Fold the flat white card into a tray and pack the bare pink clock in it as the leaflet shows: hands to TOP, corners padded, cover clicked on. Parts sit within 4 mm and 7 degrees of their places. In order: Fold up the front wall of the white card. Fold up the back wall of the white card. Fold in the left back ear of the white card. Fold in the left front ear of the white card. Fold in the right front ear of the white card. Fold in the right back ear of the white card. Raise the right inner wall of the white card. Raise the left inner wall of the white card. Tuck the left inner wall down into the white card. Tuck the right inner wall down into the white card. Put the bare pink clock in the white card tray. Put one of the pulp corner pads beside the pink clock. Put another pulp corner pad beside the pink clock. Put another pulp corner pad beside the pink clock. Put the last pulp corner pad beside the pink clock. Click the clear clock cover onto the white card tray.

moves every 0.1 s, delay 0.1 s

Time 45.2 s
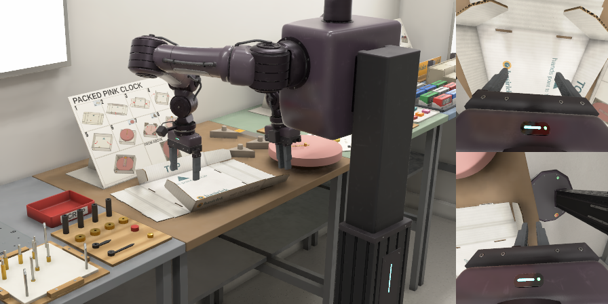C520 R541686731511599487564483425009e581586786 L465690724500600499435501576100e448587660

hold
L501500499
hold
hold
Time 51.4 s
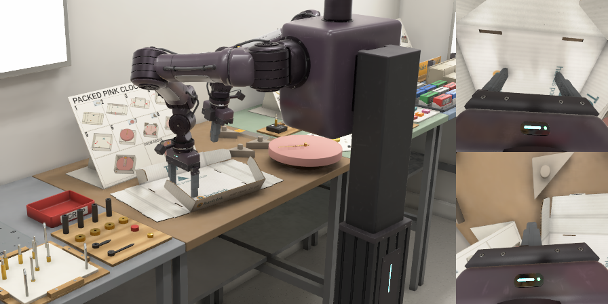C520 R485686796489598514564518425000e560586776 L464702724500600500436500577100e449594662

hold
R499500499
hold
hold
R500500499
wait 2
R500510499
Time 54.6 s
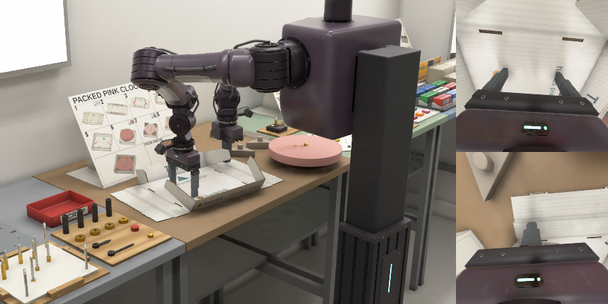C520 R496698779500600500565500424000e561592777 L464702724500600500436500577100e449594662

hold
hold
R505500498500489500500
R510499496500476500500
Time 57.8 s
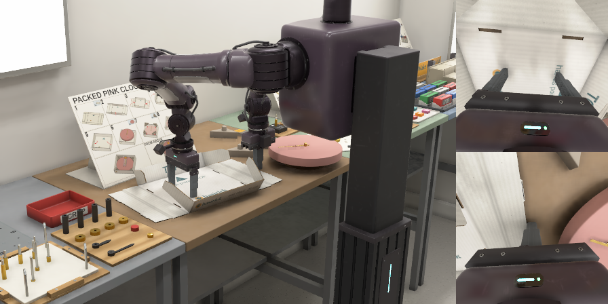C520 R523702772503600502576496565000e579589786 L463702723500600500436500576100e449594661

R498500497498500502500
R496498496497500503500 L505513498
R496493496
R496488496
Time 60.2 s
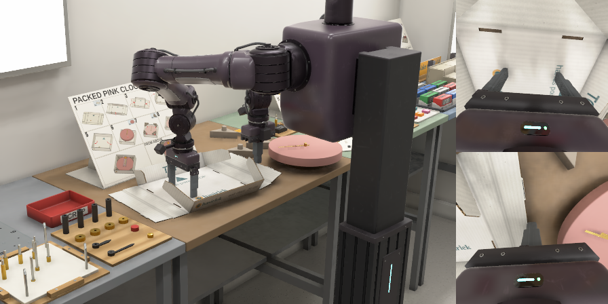C520 R522696771501600500576499565000e581586786 L463702723499600499436500576100e449595662

R477479480
R475482479
R475485479
R477488480
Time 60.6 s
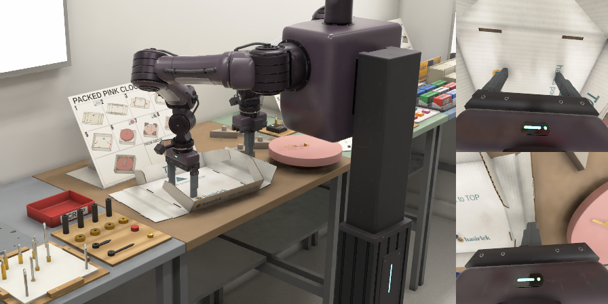C520 R514686765500600500576500565000e575582784 L463702723499600500436500576100e449595662

R477491480e476496488
R479494481
R483498485
R492500493
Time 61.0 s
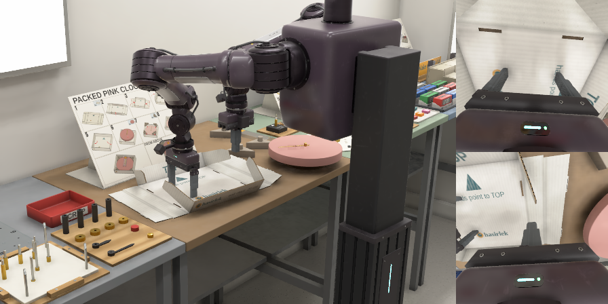C520 R502681755500600500576501565000e565581779 L463702723500600500436500576100e449595662

R509499509
R526498523
R533498528
R530500525
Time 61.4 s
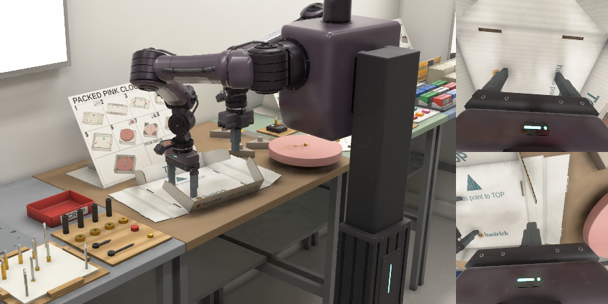C520 R505680757499600500576501565000e569581781 L463702723500600500436500576100e449595662

R517500514
R505500504
hold
hold
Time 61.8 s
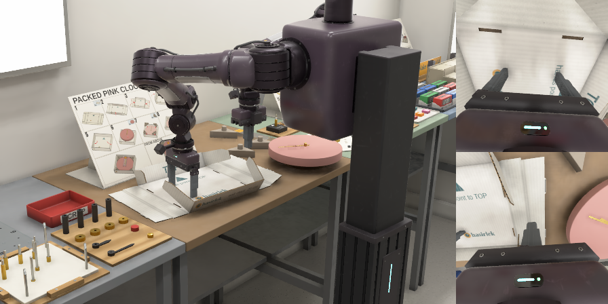C520 R513680764499600499576501565000e577580785 L463702723499600500436500576100e449595662

hold
hold
R501500502
R501500503
hold
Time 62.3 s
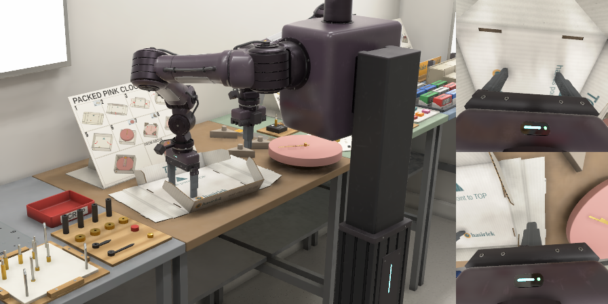C520 R513680764499600499576501565000e577580785 L463702723500600500436500576100e449595662

hold
hold
R511505509 L505511499
R521511518 L505510499
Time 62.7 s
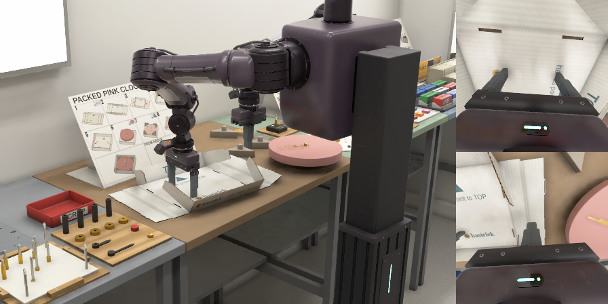C520 R513680764499600499576501565000e577580785 L463702723500600500436500576100e449595662

R525522522500500500500e518506506
R524530521
R515534513
R505533504
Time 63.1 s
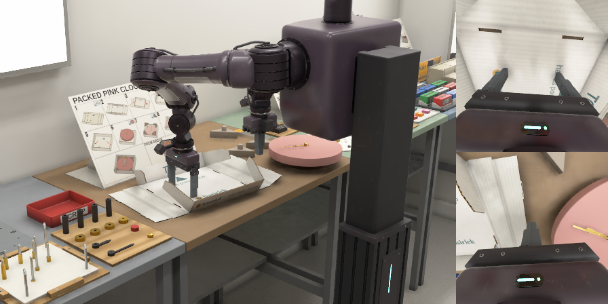C520 R524691774500600500576501565000e585583787 L463702723499600500436500576100e449595662

R500529500501500500500
R499523498
R494512495
R490502491
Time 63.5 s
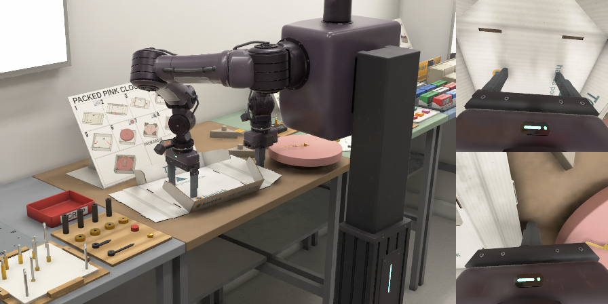C520 R524703773500600500576500565000e583590787 L463702723500600500436500576100e449595662

R491493491
R494486493
R492480492
R490477490
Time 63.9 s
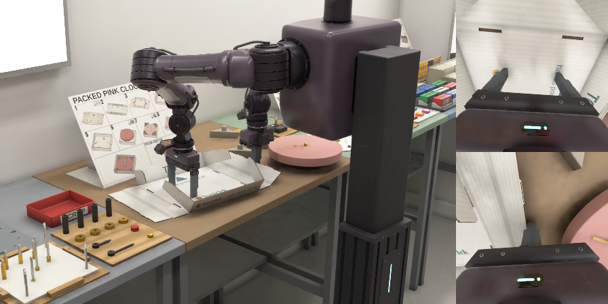C520 R520699771500600501576500565000e580589786 L463702723499600500436500576100e449595662

R488476488
R485477486e487486495
R483479484e483487493
R481480482e482492492
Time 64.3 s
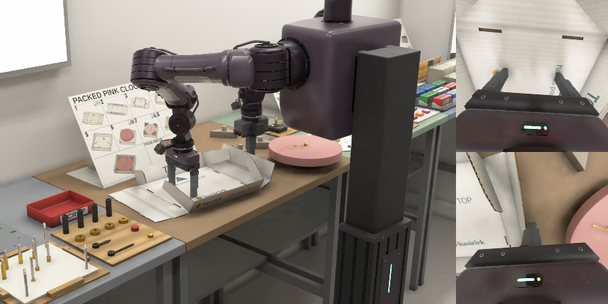C520 R515689766500600500576500565000e577584785 L463702723499600500436500576100e449595662

R478483480
R476486479
R475489478
R477494479
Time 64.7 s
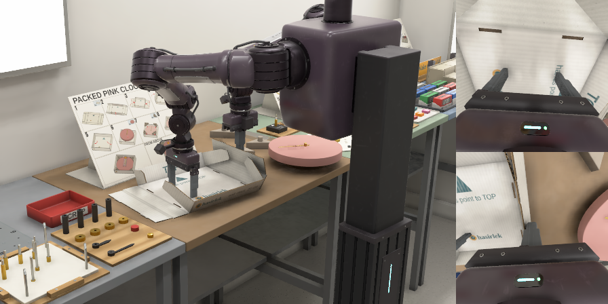C520 R505682758500600500576500565000e569582781 L463702723499600500436500576100e449595662

R481498483
R488499490
R507498506
R524497521
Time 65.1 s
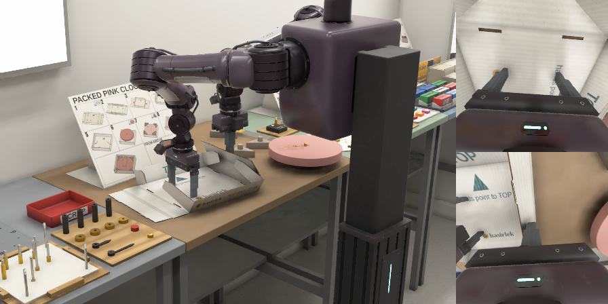C520 R499681752500600501576500565000e561582777 L463702723500600500436500576100e449595662

R533498528
R531500526
R518500516
R506500505
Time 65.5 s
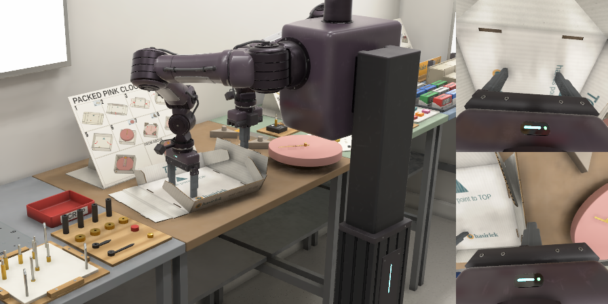C520 R511681763499600500576500565000e574581783 L463702723499600500436500576100e449595662

hold
hold
hold
R501491499500501500500 L505497499
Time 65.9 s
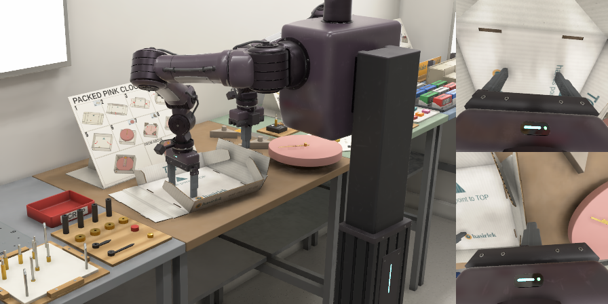C520 R512681763500600500576500565000e576581784 L463702723500600500436500576100e449595662

R499483498500504500540e499489498 L505483499
R494483494500515500540 L502464500
R490489487500525500540 L501452497
R487495485500530500540e482498492 L495451494500505500500e497473488
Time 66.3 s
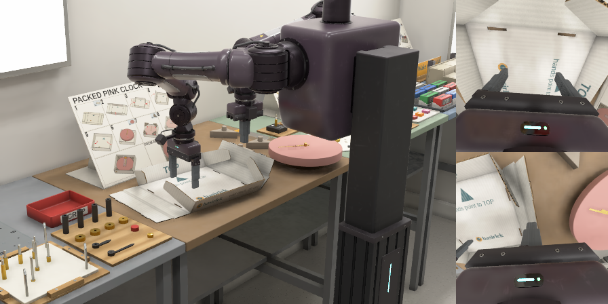C520 R510676763500600500583500556000e575578784 L464695724500600500436500577100e448591660

R486499486500532500540e481498491 L489458489500513500460
R485500487500532500540e483503492 L478475480499524500460
R485501486500532500540e482499490 L469492472499534500460
R485501486500532500540e481500489 L465499469500538500500
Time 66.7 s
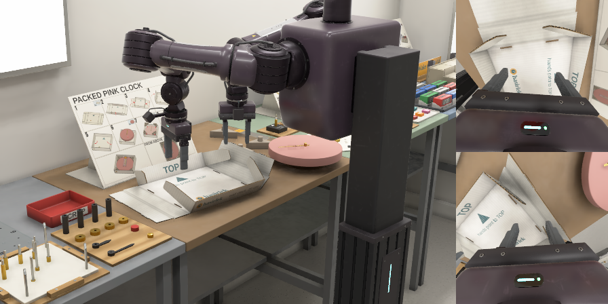C520 R504674757500600500599500512056e568578780 L459678718500600500452500588100e446581651

R484501485500532500529e481505489 L466499468500539500500
R484504483500532500500e480503487 L467500468500539500460
R482507482500532500500e477507484 L468501470500539501460
R479511481500532501500e476516483 L472505474500539501460
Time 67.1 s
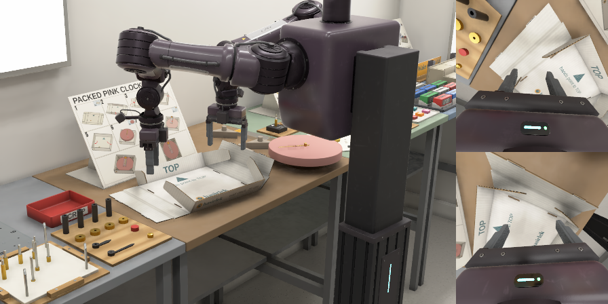C520 R496676750500600500593500464100e560578775 L443678705501600500509500600060e446578637

R479515481500531501500e478520484 L476510478500539500460
R484521486500523500500 L480516482500537500460e500509493
R491527491500514500500 L485521486500532500467e499518494
R497525496500507501500 L492524491500520501500e498519499
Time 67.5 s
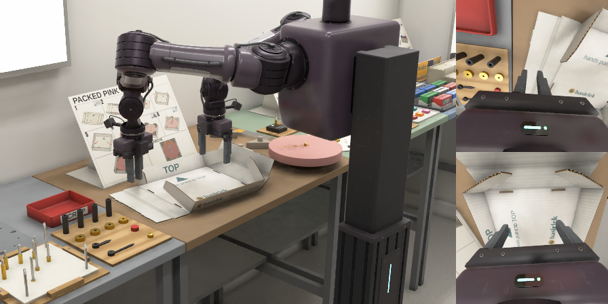C520 R487682742500600500569500428100e551586768 L431682695500600500562500578020e446579630

R501519499 L498522496500508501500e498513504
R502515500 L502517499e499511509
R502510500 L502511500e499507507
R501504500500500500500
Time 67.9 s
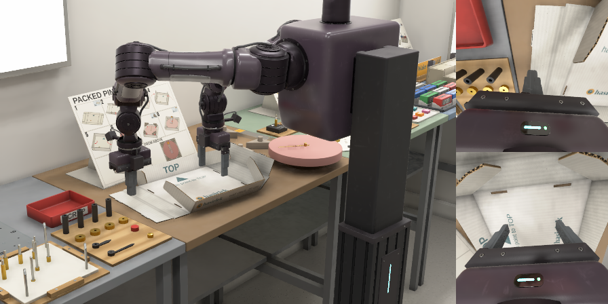C520 R486692741500600500565500424100e549592766 L429692692500600500576500565000e446585630

hold
L501500500500501500500
L502499500
L502499500500500500500
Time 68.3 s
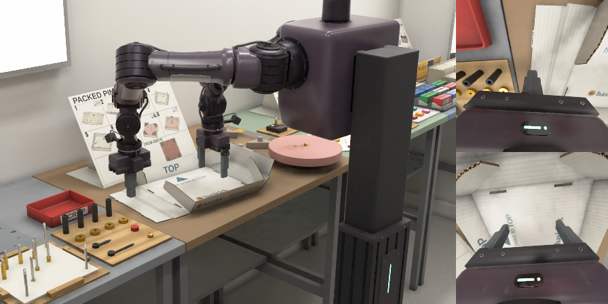C520 R485693741500600500565500424100e548592766 L429693692500600500576500565000e445585631

hold
R502499500
L502498500
hold
hold
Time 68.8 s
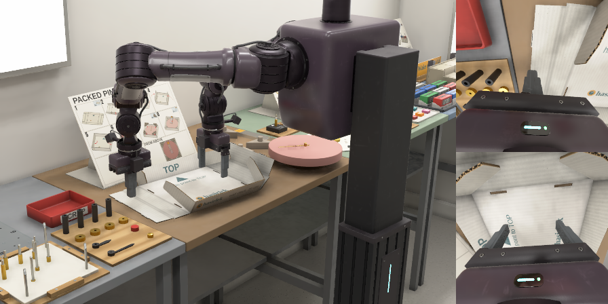C520 R486693741500600500565500424100e548592766 L429693692500600500576500565000e445585631

L502499500
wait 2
R502507499 L496506493
R503514499 L491513487
R503517499500499500500 L492517489500499500500
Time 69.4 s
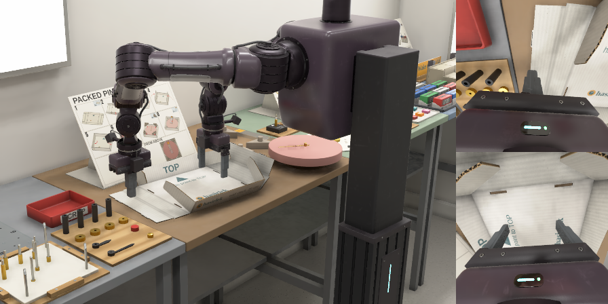C520 R486693741500600500565500424100e548593766 L429693692500600500576500565000e446586630

R503518499 L497518496
R503517500 L501516500
R502515500 L503511501
R501509499 L505505503
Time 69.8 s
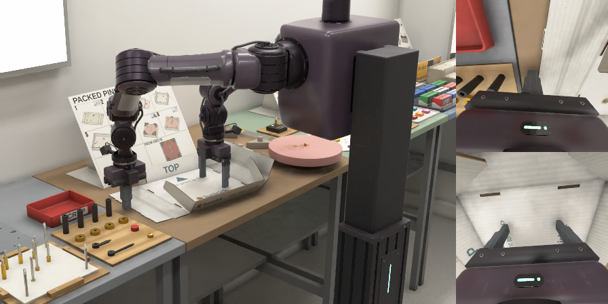C520 R486701741500600500565500424100e548598764 L426701689500600500576500566000e445589631

L506502505
L509502508
L511502509
L510499509
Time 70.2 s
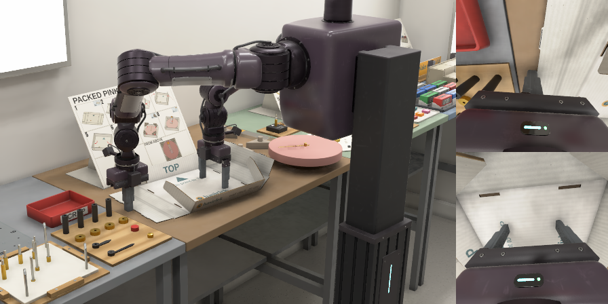C520 R486702741500600500565500424099e547598764 L427703690499600499575501566000e445590633

R501509499 L510496509
L511491509
L511486509502501498500
L510483509
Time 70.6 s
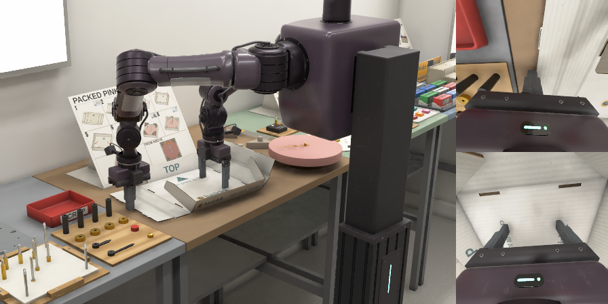C520 R486702741501600501566500424099e547598764 L428702690498600498575503566000e445589633

L509482508
L510481509
L511482510
L512484510
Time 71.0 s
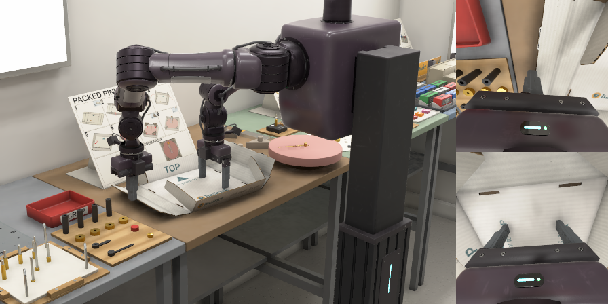C520 R486702742501600500566500425100e548598764 L430694692498600499575502566000e445587631

L509488509
L499500499
L488512490e500501496
L485518487
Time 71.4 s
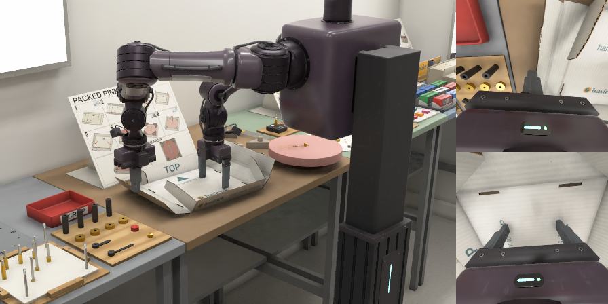C520 R486702742500600500566500425100e547598764 L431690693499600499575501566000e446585630

L488518490
L494522494
L500522499
L507513505
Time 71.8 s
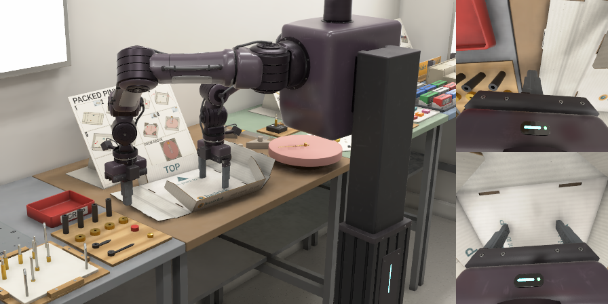C520 R486702742500600500566500425100e547598764 L426699689500600500576500565000e445588631

L511502510
L511493509
L509486507
L512479509
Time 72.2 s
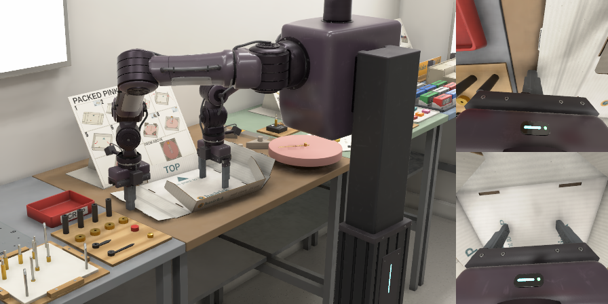C520 R486702742501600501566500425100e547598764 L428702691499600500575501566000e445589633

L514476511
L518476514
L520477516
L522479518
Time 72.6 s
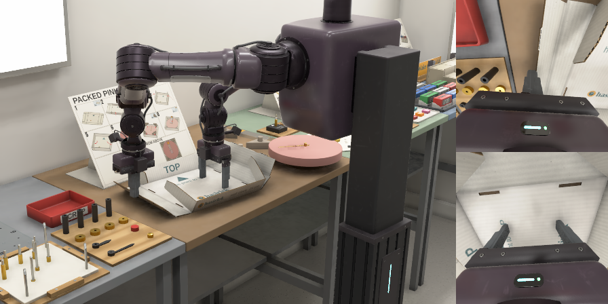C520 R486702742501600501566500425100e547598764 L432692694499600499575501566000e445586632

L523482518
L524484520e500492516
L525487521
L526490521
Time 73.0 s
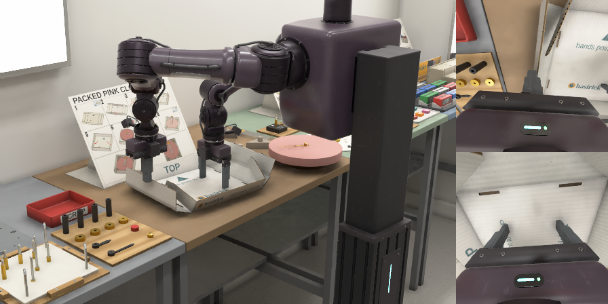C520 R486702742500600500566500425100e547598764 L441684702499600500575501566000e445583636

L525493521
L521497517
L513500510
L495500494
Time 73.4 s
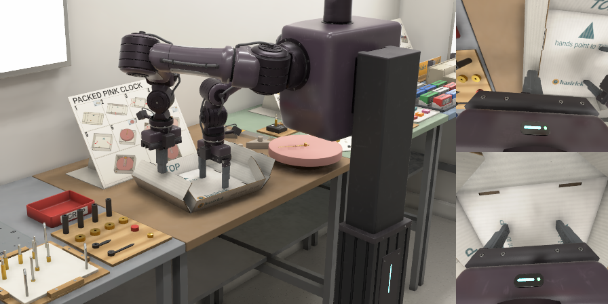C520 R486702742500600500566500425100e547598764 L450681710499600500575501566000e445582643

L478498479
L469499472
L470500473
L482500483
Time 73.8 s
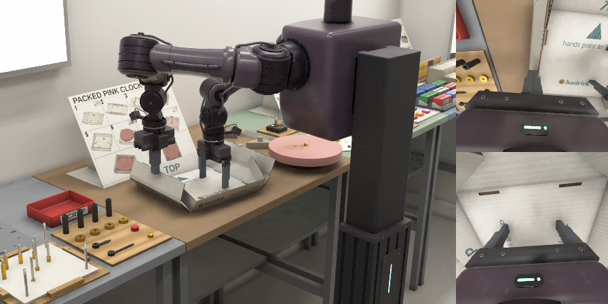C520 R486702742500600500566500425100e547598764 L445680705500600500575500566000e445582636

hold
hold
hold
hold
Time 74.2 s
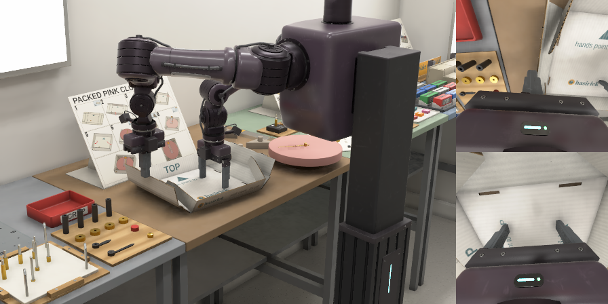C520 R486702742500600500566500425100e547598764 L438681699500600500576500566000e446582632

L500500500
L499500501
hold
hold
hold
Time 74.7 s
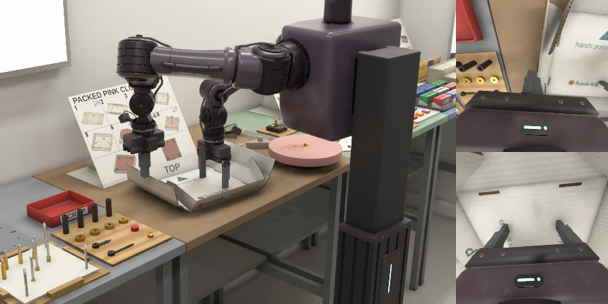C520 R486702742500600500566500425100e547598764 L438681699500600500576500566000e446582632

L499488499500497500500e501492500
Re498503497 L498477498500491500540e501490496
L501482500500477500540e500497496
L504494503500465500540e499503502
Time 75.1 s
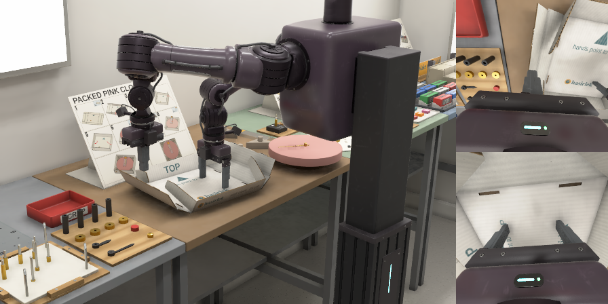C520 R486702742500600500566500425100e547598764 L437676699500600500571500570000e446580631

L506500505500460500540e499504505
L506500507500459500540e499504506
L507500506500459500540e499505506
L507501506500459500540e499503507
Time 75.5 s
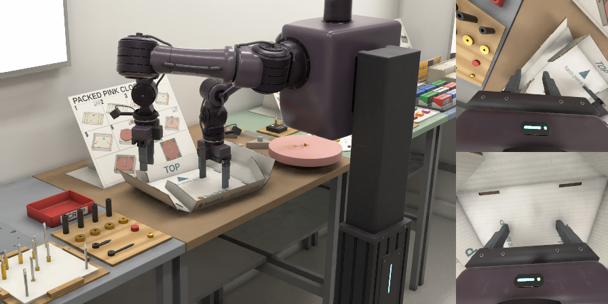C520 R486702742500600500566500424100e547597764 L439674701500600500522500598045e446581632

L507501505500459500540e500496510
L506501505500459500536e500496509
L505506505500462500500
L504516503500468500500
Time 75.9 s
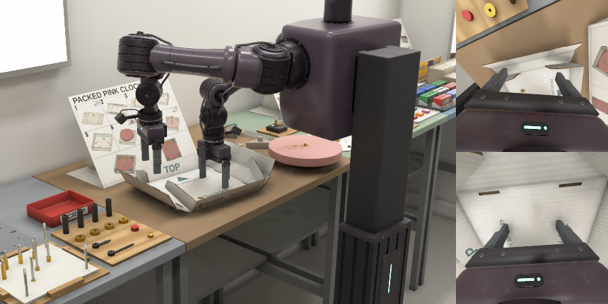C520 R486702742500600500566500424100e547597764 L442675703500600500454500589109e446581634

L500531500500481500500
L500542499
L510541508
L522534520
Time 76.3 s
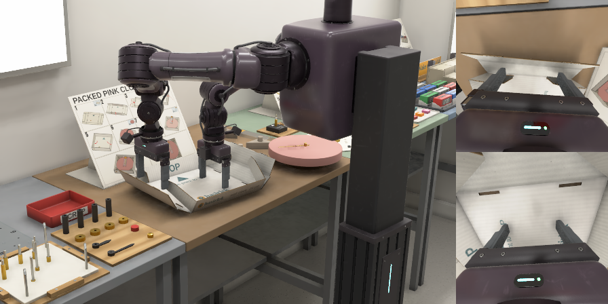C520 R486702742500600500566500424100e547597764 L443690704500600500434500575110e445587637

L524526521
L519521516
L510519509
R501507498 L503517502
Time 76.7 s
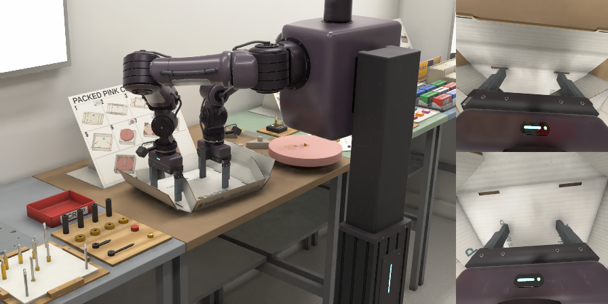C520 R486702742500600500566500424100e547597764 L452701712500600500434500576110e446594648

R501496498 L500510500
R501483497
R500465500
R500454501
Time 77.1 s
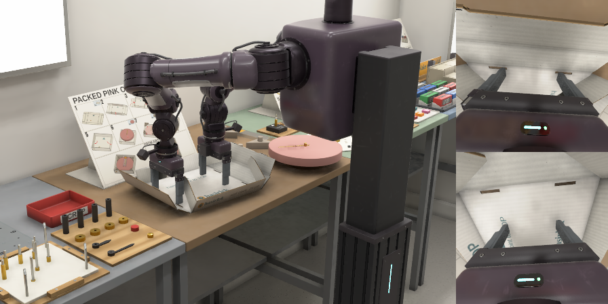C520 R487699740500600500566500424100e547596764 L452702712500600500434500575110e446595649

R501451502e506470508
R505454505500500500510e507464506
R516467515e517468513
R528482525
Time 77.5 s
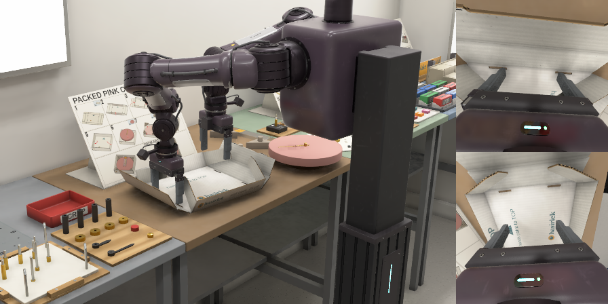C520 R487679741499600500565501424100e551583768 L452702712500600500434500575110e446595649

R534494530
R532499530
R524505522
R515509514
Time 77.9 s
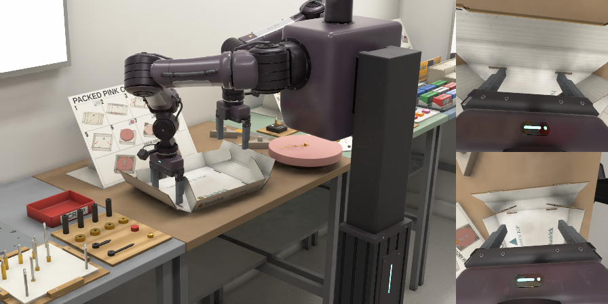C520 R501674753499600500565501424110e564577778 L452702712500600500434500575110e446595649

R507511506
R502510502
hold
hold
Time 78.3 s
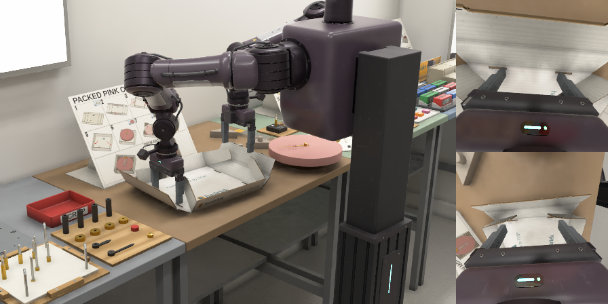C520 R505678757500600500565500424110e568579780 L452702712500600500434500575110e446595649

hold
hold
hold
R499501500
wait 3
